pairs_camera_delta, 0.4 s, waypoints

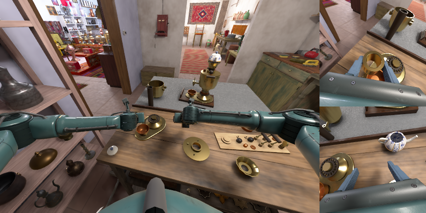R 134 84 624, 6 24 97, 100 6 -7, 84. L -141 57 615, -9 0 100, 99 -8 9, 53. Base. Head -2 38. Camera 551, 0 -79 -62

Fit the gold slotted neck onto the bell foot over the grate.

R: position x=+152 y=-6 z=+5 rotation rx=-3.0 ry=+13.5 rz=+11.2 | L: position x=+14 y=-5 z=+6 rotation rx=+0.1 ry=+0.3 rz=+0.2 grip=-10 | base forward=+0 left=+0 turn_left=+0.0 | head pan=+0.1 tilt=+0.0
